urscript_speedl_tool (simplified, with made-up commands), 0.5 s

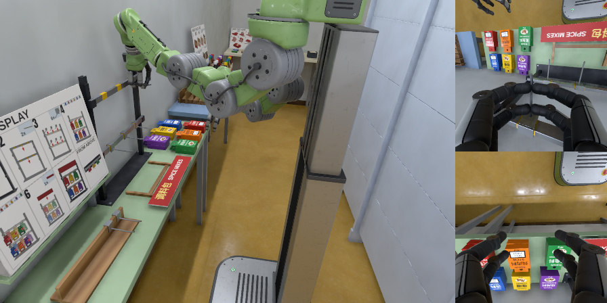R -44 577 1382, -17 99 2, -13 0 -99, 79, tips 18 -48 147, 18 47 147, -18 47 147, -18 -47 147. L -325 333 1167, 2 93 36, -13 35 -93, 0, tips 18 8 130, 18 -7 131, -18 -7 130, -18 8 130. Base. Camera 698, 3 47 88, 100 -6 0

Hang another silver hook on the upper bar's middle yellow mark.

right: speedl(in_tool([0.000, 0.000, 0.000, 0.00, 0.00, 0.00]), a=5)
right: rq_move(96)
right: set_thumb([0.000, 0.000, 0.000])
right: set_index([0.000, 0.000, 0.000])
right: set_middle([0.000, 0.000, 0.000])
right: set_ring([0.000, 0.000, 0.000])
left: speedl(in_tool([0.000, 0.000, 0.000, 0.00, 0.00, 0.00]), a=5)
left: rq_move(228)
left: set_thumb([0.000, 0.016, 0.001])
left: set_index([0.000, -0.019, 0.002])
left: set_middle([0.000, -0.018, 0.002])
left: set_ring([0.000, 0.018, 0.002])
set_base([0.000, 0.000, 0.000])
